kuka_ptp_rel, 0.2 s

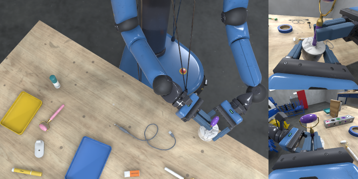R joints -8 0 102 45 -37 134, 614 -46 1039, 80 55 -24, 56 -83 0, 11. L joints -7 21 69 70 -67 96, 620 -41 981, 28 -90 -32, -96 -29 -2, 70. Torso joints 758. Base. Camera 843 -382 2213, -35 9 -93, 30 95 -2

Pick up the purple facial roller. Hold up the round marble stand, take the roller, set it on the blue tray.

R: PTP_REL {A1 0.11, A2 -0.22, A3 -0.74, A4 1.05, A5 0.59, A6 -1.28}
R: GRIP(0.3)
L: GRIP(60.0)
